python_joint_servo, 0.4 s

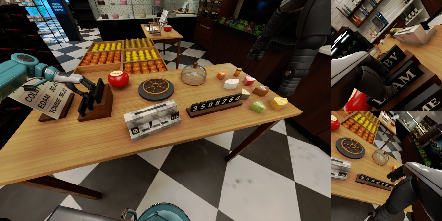R joints 147 42 -83 121 104 -98 80, 385 -139 357, 0 0 -100, 100 0 0, 96, tips 15 -12 123, 21 106 124, 4 106 125. L joints 88 61 -75 43 137 -86 -89, 554 453 96, 10 -27 -96, -36 89 -29, 18, tips 15 -30 124, 21 -64 125, 4 -63 125. Torso joints 243. Base. Camera 174 12 446, 68 10 -73, 14 -99 0
right.servo_j([2.570, 0.729, -1.440, 2.105, 1.807, -1.714, 1.402])
right.gripper.move(0.096)
right.move_thumb(0.015, -0.012, 0.123)
right.move_index(0.021, 0.106, 0.124)
right.move_middle(0.004, 0.106, 0.125)
left.servo_j([1.544, 1.062, -1.308, 0.758, 2.386, -1.509, -1.545])
left.gripper.move(0.018)
left.move_thumb(0.015, -0.030, 0.124)
left.move_index(0.021, -0.064, 0.125)
left.move_middle(0.004, -0.063, 0.125)
torso.move(0.243)
base.move(0.000, 0.000, 0.000)

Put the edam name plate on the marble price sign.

left.servo_j([1.545, 1.057, -1.308, 0.748, 2.385, -1.511, -1.547])
left.gripper.move(0.011)
left.move_thumb(0.015, -0.035, 0.124)
left.move_index(0.021, -0.059, 0.125)
left.move_middle(0.004, -0.058, 0.125)
